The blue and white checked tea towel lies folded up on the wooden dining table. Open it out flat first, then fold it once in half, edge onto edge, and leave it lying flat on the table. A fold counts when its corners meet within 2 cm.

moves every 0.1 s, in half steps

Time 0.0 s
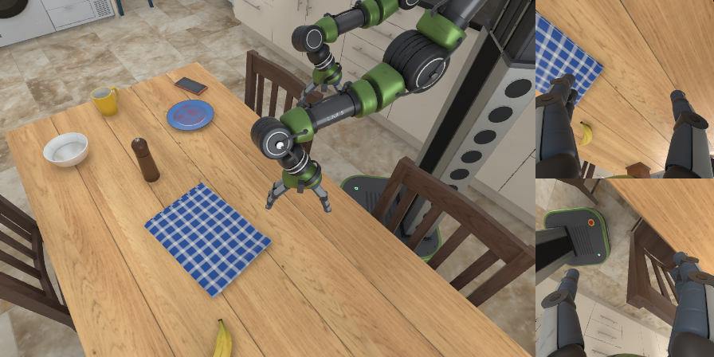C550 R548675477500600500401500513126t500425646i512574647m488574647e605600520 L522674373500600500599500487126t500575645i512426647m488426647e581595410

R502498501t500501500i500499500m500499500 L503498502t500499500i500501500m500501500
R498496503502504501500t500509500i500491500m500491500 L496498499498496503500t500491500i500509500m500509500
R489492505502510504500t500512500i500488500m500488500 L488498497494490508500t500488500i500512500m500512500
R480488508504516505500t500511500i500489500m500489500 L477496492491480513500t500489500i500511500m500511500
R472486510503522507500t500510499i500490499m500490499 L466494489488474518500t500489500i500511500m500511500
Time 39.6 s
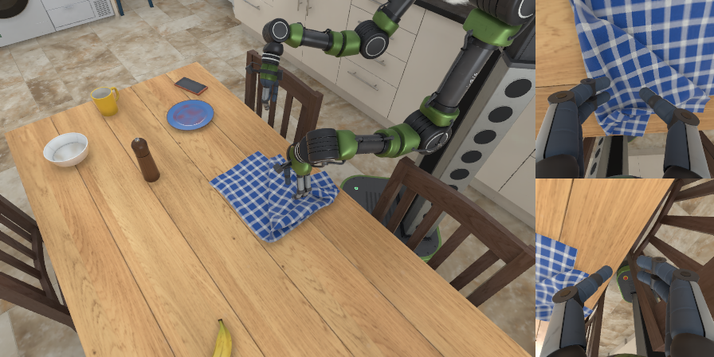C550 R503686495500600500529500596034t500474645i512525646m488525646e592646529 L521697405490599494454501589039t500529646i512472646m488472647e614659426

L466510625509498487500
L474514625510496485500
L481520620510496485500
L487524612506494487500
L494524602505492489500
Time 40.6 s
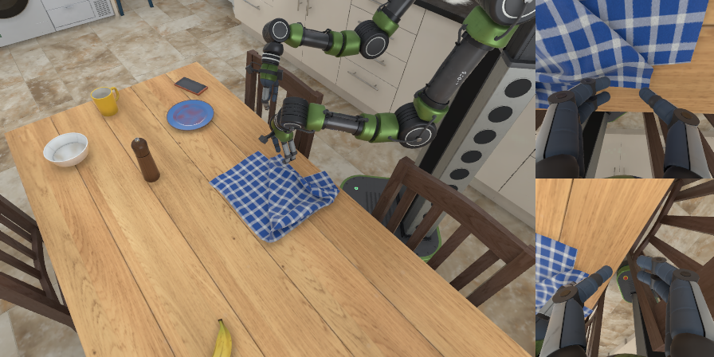C550 R503686495500600500529500596034t500474646i512525646m488525646e592646529 L515706449507600501447503585039t500529646i512472646m488472647e607658431

L501504520501498498500
hold
hold
hold
L503516507501502503500
L505532511499504504500
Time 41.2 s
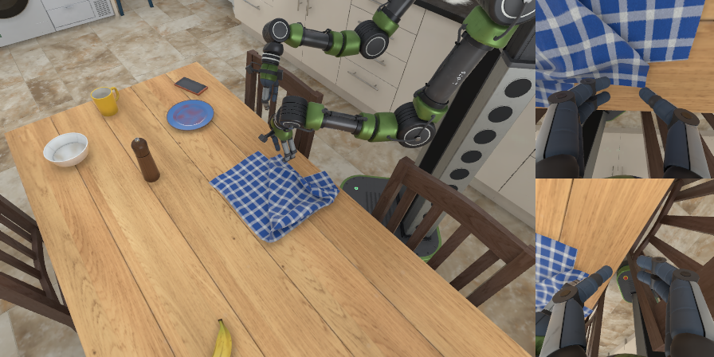C550 R503686495500600500529500596034t500474646i512525646m488525646e592646529 L515707451507600501447503585039t500529646i512472646m488472647e607658431

L505544511
L503542507
L501534506
L501526503
L502514501
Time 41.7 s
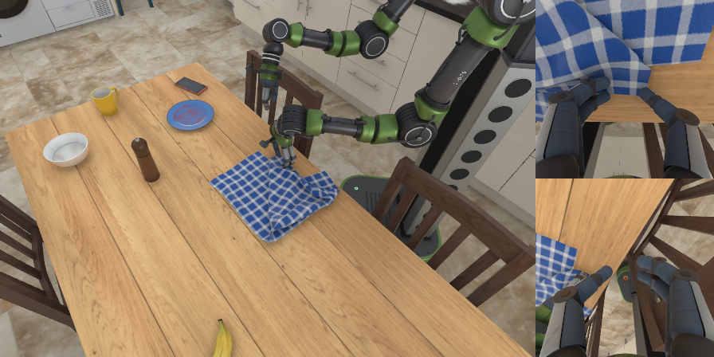C550 R503686495500600500529500596034t500474645i512525646m488525646e592646529 L515715453506600501448502586039t500529645i512472646m488472647e608658431

L503508499
hold
hold
Lt500497501i500503501m500504500
L503506499t500496501i500504501m500505500
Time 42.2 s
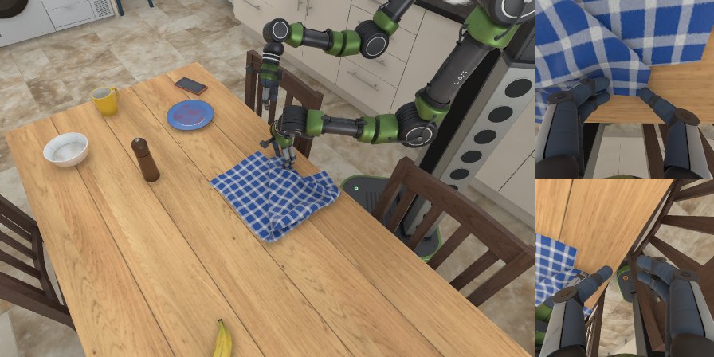C550 R503686495500600500529500596034t500474646i512525646m488525646e592646529 L515715453505600501448502586039t500528645i512472646m488473647e608658431

L503504499t500496500m500505500
Lt500494500i500505500m500505500
Lt500494500i500505500m500505500
Lt500494500i500505500m500505500
L504504498t500494500i500505500m500505500
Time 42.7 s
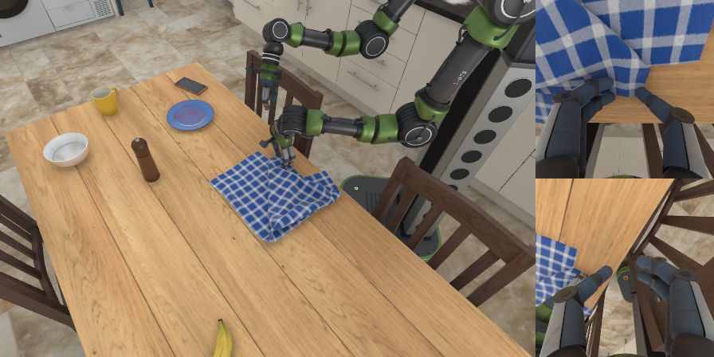C550 R503686495500600500529500596034t500474645i512525646m488525646e592646529 L515715453505600501448502586028t500524646i512476647m488480647e608658431

L504504498t500494500i500505500m500505500
Lt500494500i500505500m500505500
Lt500494500i500505500m500505500
Lt500494500i500505500m500505500
Lt500494500i500505500m500505500
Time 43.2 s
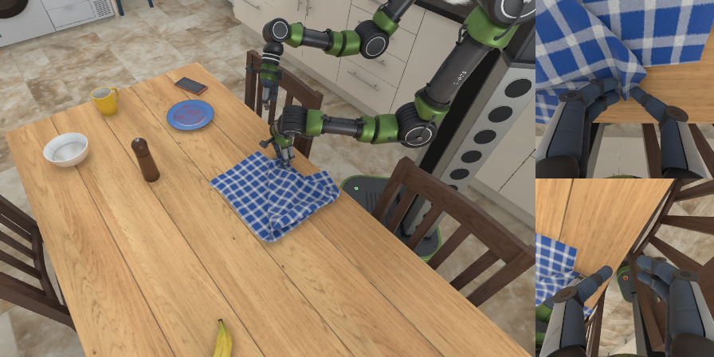C550 R503686495500600500529500596034t500474646i512525646m488525646e592646529 L515715453505600501448502586013t500516646i512483646m488487647e608658431

Lt500494500i500505500m500505500
Lt500494500i500505500m500505500
Lt500494500i500505500m500506500
Lt500494500i500505500m500506500
Lt500494499i500505500m500506499
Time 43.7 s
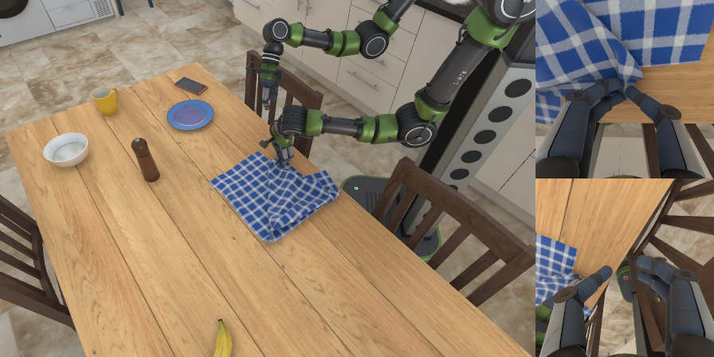C550 R503686495500600500529500596034t500474645i512525646m488525646e592646529 L515715453505600501448502586001t500509646i512489647m488493647e608658431

Lt500493499i500505500m500507499
Lt500497499i500506500
Li500506500m500503499
Li500507499
Lt500492497i500505498m500507497
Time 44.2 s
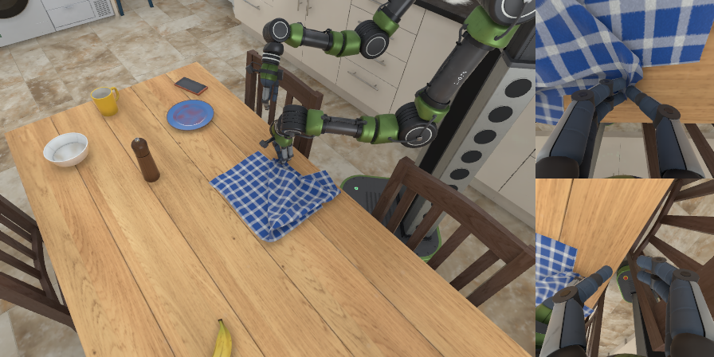C550 R503686495500600500529500596034t500474645i512525646m488525646e592646529 L515715452505600501448502585000t500510647i512494648m488494648e608658431

Lt500482491i500511494m500514493
L504504501t500474485i500517490m500521489
Lt500472483i500519489m500523487
hold
Lm500522488
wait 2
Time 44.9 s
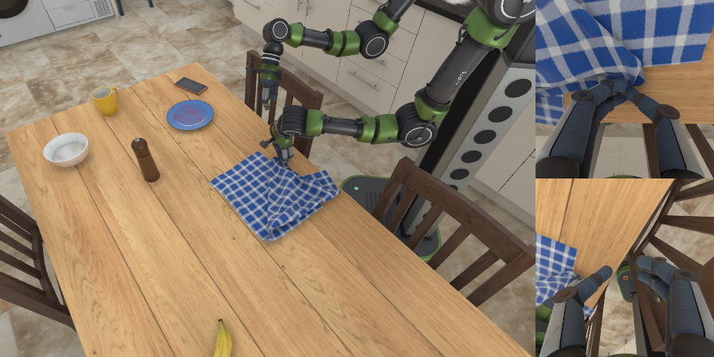C550 R503686495500600500529500596034t500474645i512525646m488525646e592646529 L515715453505600501448502585000t500507645i512495646m488496647e608658431

L502476497
L501454491
L498436484
L499436480t500474485
L500454486
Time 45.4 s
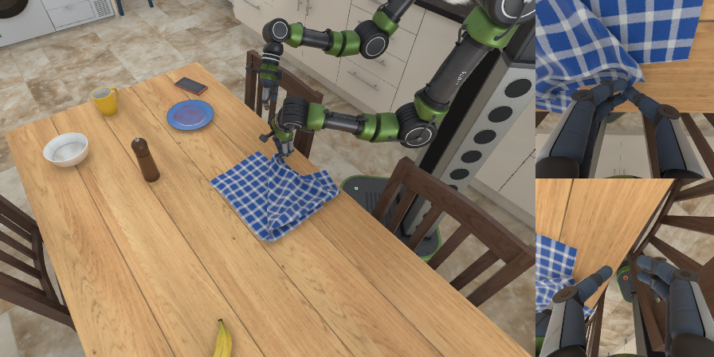C550 R503686495500600500529500596034t500474645i512525646m488525646e592646529 L515705450505600501448502586000t500507645i512495646m488496647e607658431

L501476491
hold
hold
L502498501
L503496499498502499500
R502500497 L503488488494508501500
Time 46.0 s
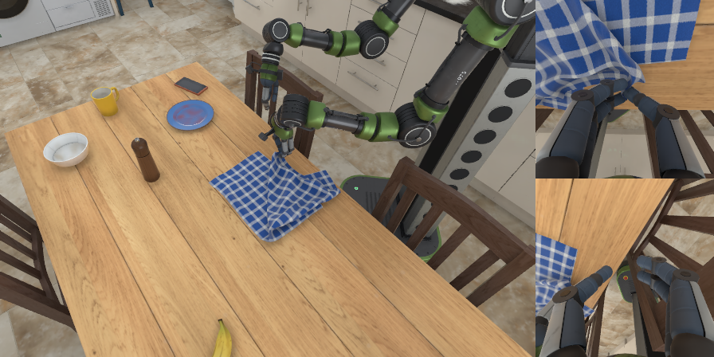C550 R503686495500600500529500596034t500474646i512525646m488525646e592646529 L515704449506600500449503586000t500507645i512495646m488496647e607658431

R501500491500498500500 L506476470490516500500
R498500484501498503500 L506464451484524502500
R496502481501496503500 L508454438480530501500
R495504475 L510450427477534502500
R493506471501496503500 L514450422476536503500
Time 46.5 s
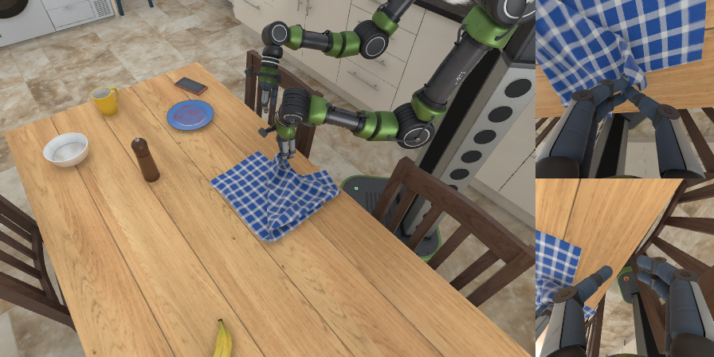C550 R502687491499600501527500596034t500474646i512525646m488525646e591645528 L516695437503599487467513593000t500507645i512495646m488496647e605657430

R494506467502496504500 L518454420473536504500i500518491
R493508464502496504500 L522460421471534504500
R493510464502496504500 L525466420469530506500
R493510464501494506500 L527470421468530508500
R494510462503494507500 L529474421468528508500
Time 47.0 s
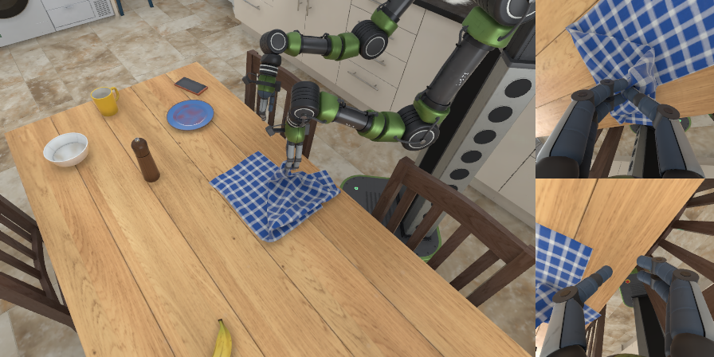C550 R500689483496600502524499597034t500474646i512525646m488525646e589643524 L520688420493595468487531594000t500507645i512495646m488496647e607658429

R492510461503492507500 L532476420466528508500
R492512458 L534478417466528508500
R492514458502494504500 L534478417466528508500
R492514458503494507500 L536480418466528508500
R492516458503492507500 L538480419466528508500
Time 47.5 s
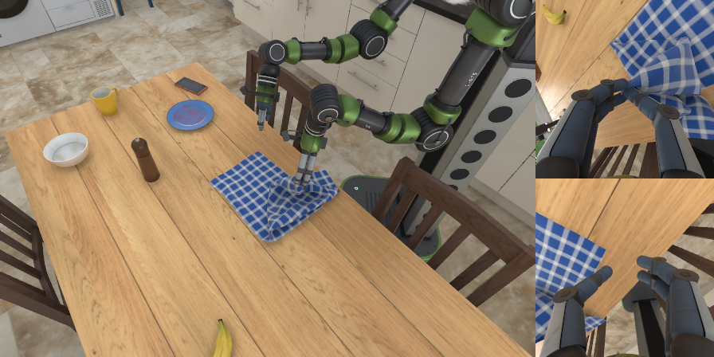C550 R498693473492600504519497598034t500474645i512525646m488525646e587641520 L527683399477582447505555583000t500507645i512496646m488496647e617659429

R492516461501494506500 L542484420468528508500
R492516461502494504500 L544486421472530505500
R492520466502494504500 L548490422479530503500
R492522466 L550492425484530499500
R494524469501496506500 L553494429487528498500
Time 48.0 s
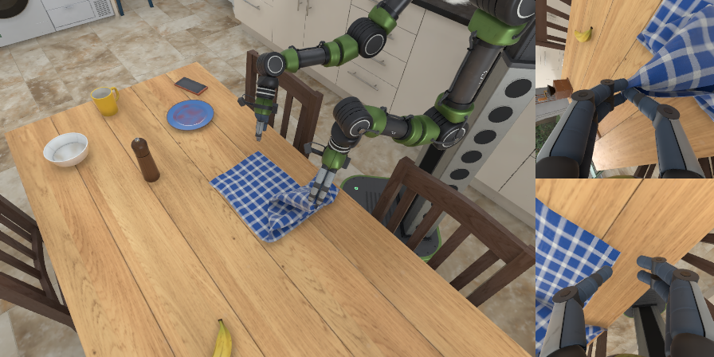C550 R495697465489599506514496599034t500474646i512525646m488525646e583637515 L536680381462571442521568570000t500507645i512496646m488496647e628659431

R496524471 L553496432488528497500
R496522473501496503500 L554498435488526497500
R495522475501496503500 L553498437488526497500
R496520478501496503500 L548498443489524498500
R498518482 L545498448489520498500
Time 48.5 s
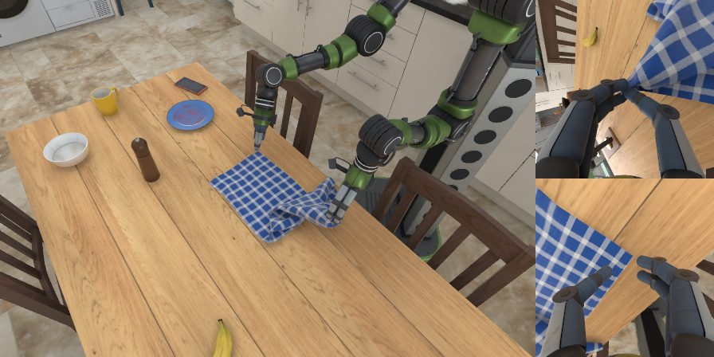C550 R494703459487599506512495599034t500474646i512525646m488525646e581633511 L546680367451568445535573559000t500507645i512496646m488496647e633659436

R498516484501498503500 L537498455492518497500
R499512487501498503500 L533498462492516497500
R500510490501498503500 L527498470494512498500
R501508491 L523498477496510499500
R501504496
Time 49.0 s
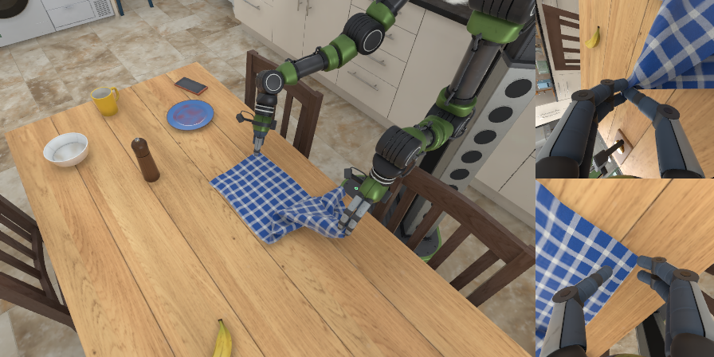C550 R493706456485599507511495599034t500474646i512525646m488525646e579630509 L552680360446566447542575551000t500507645i512496646m488496647e633659438

L508498496498502499500
hold
hold
hold
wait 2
R503514499500496500500
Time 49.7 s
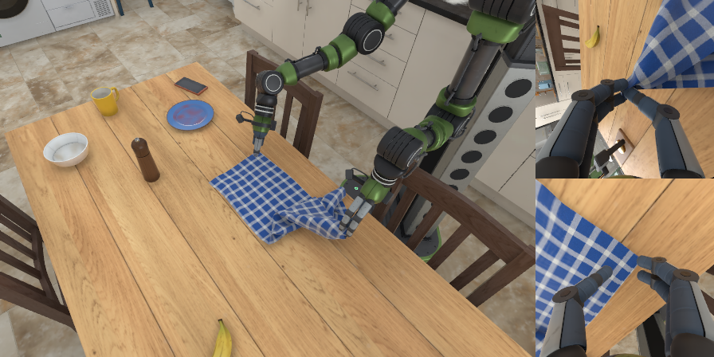C550 R493706456485599507511495599034t500474646i512525646m488525646e578630508 L553680359447566447542575551000t500507645i512496646m488496647e632659438

R502532497500492500500
R502542497
R502540497
R503532499
R503522499
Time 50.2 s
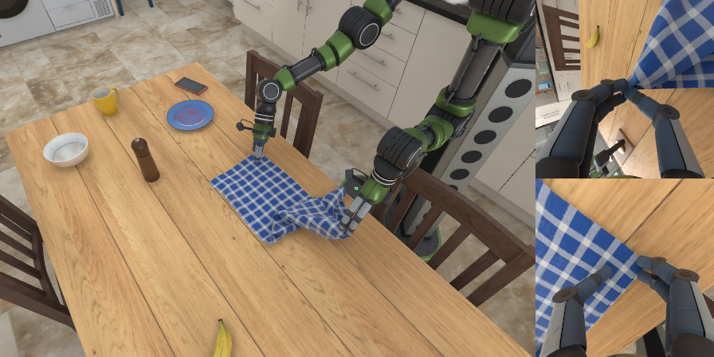C550 R493714455485599506507495600034t500474646i512525646m488525646e573623506 L553680359447566447542575551000t500507645i512496646m488496647e632659438

R503512502
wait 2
Rm500500501
hold
Rt500503501i500497501m500497501
Rt500504500i500496500m500495500
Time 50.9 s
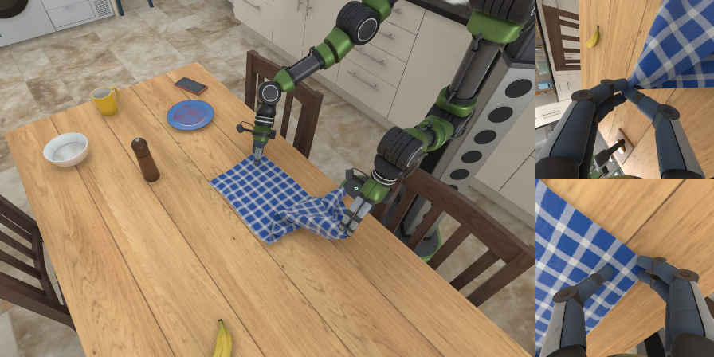C550 R493715455485599506507495600033t500475645i512524646m488524647e571620505 L553680359447566447542575551000t500507645i512496646m488496647e632659438

Rt500505500
R505504503t500506500i500495500m500494500
Ri500496500m500495500 L502498501
Rt500505500i500496500m500495500
Rt500505500i500495500m500495500
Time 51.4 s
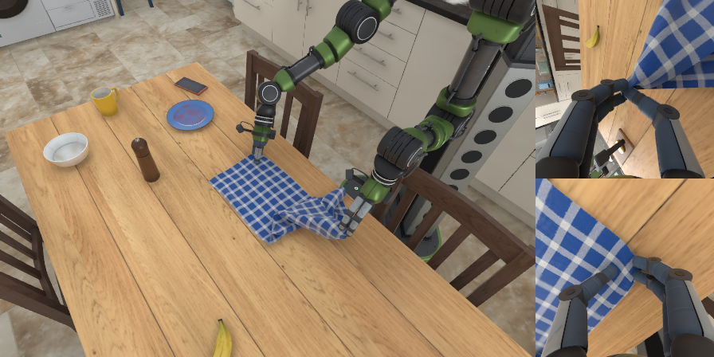C550 R493715455485599506507495600020t500481646i512518646m488518647e570619504 L553680359447566447542575551000t500507645i512496646m488496647e632659438

Rt500506500m500495500
R506502506t500505500i500496500m500495500
Rt500506500i500495500m500495500
Rt500506500i500495500m500495500
Rt500506499i500495500
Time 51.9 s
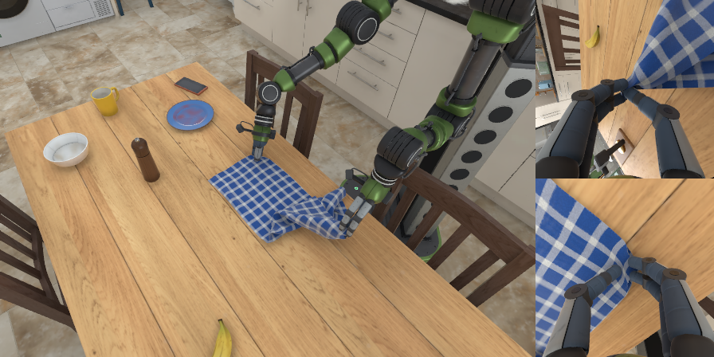C550 R493715455485599506507495600008t500488646i512512647m488513646e571619504 L553680359447566447542575551000t500507645i512496646m488496647e632659438

Rt500506499i500495500m500496500
R506504502t500506499i500495500m500496500
Rt500505500i500495500m500496500
R506502502t500504500i500495500m500496500
Rt500505500i500495500m500501501
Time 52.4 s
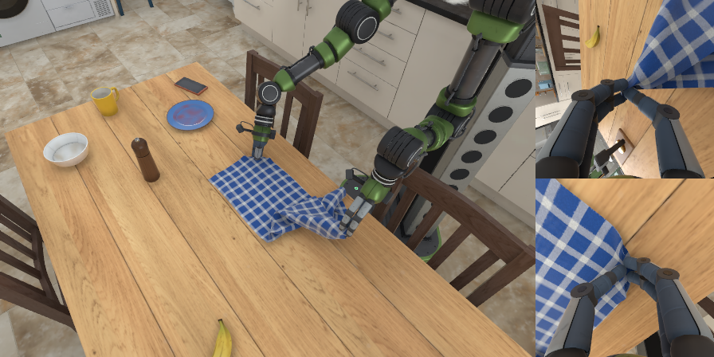C550 R493715455485599506507495600000t500494646i512506647m488509646e571619504 L553680359447566447542575551000t500507645i512496646m488496647e632659438

Ri500494500
Rt500506497i500495498m500496499
Rt500516491i500487493m500488495
Rt500524485i500480488m500480491
R505502503t500524484i500479488m500480490
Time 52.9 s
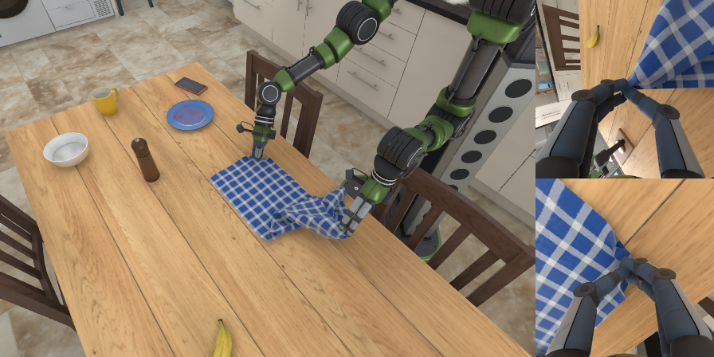C550 R493715455485599506507495600000t500500643i512503646m488505645e571619504 L553680359447566447542575551000t500507645i512496646m488496647e632659438

Rt500522486m500482492
Ri500481490
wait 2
R503496502
R505494503
R505486503
R505478503
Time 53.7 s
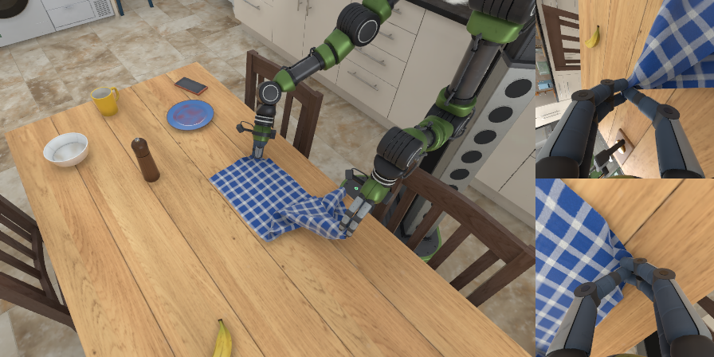C550 R493715455485599506507495600000t500501643i512502646m488504645e573622505 L553680359447566447542575551000t500507645i512496646m488496647e632659438

R505468503m500485492
R508464506
R508462506
R509464504
R507474504
